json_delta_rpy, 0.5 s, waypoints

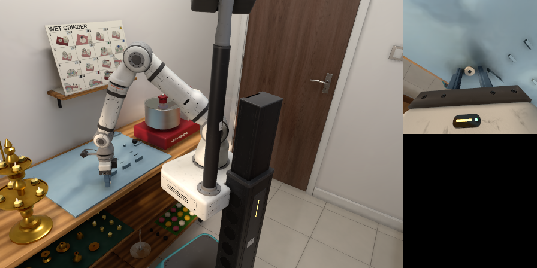R 360 338 802, 0 0 -100, 83 -55 0, 37. Base. Camera -656 809 1611, 62 -64 -46, -69 -72 6

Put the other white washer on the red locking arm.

{"arm": {"position": {"x": 0.3, "y": 0.4, "z": -0.2}, "grip": 0.00}}
